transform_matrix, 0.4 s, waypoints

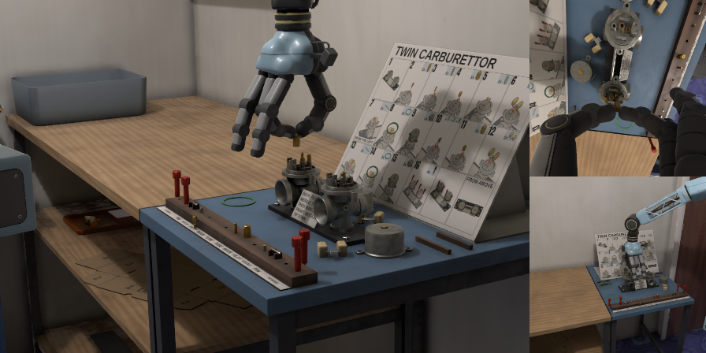R 760 168 940, -1 -1 -100, -100 8 0, 3, tips 0 -15 158, 30 95 177, 0 11 160, -30 94 177. Base. Camera -172 -953 1232, 59 77 -24, 79 -62 -3
matrix: -0.085 -0.996 -0.006 0.760 -0.996 0.085 -0.010 0.168 0.010 0.005 -1.000 0.940; gripper: 0.003; thumb: 0.000 -0.015 0.158; index: 0.030 0.095 0.177; middle: 0.000 0.011 0.160; ring: -0.030 0.094 0.177
base: 0.000 0.000 0.000

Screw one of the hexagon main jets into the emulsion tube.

matrix: -0.016 -1.000 0.001 0.769 -1.000 0.016 -0.013 0.167 0.013 -0.001 -1.000 0.932; gripper: 0.000; thumb: 0.000 -0.008 0.154; index: 0.030 0.095 0.176; middle: 0.000 0.003 0.155; ring: -0.030 0.095 0.176
